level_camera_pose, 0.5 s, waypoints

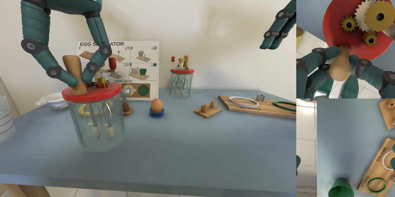R 288 -28 199, -1 100 0, -11 0 99, 126, tips 0 -74 146, 12 73 146, -12 73 147. L -113 30 175, -5 100 -1, 90 5 43, 6, tips 0 10 144, 12 -16 147, -12 -10 146. Base. Head -6 22. Camera 198, 0 38 93, 100 0 0
R572493300499600500489500599126t500500500i500500500m500500500 L472508294495600499590505543006t500500500i500500500m500500500 B500500500 E500500

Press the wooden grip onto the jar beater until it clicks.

Rt500500499 L471508294495600500590504543016t500504500i500494500m500495500
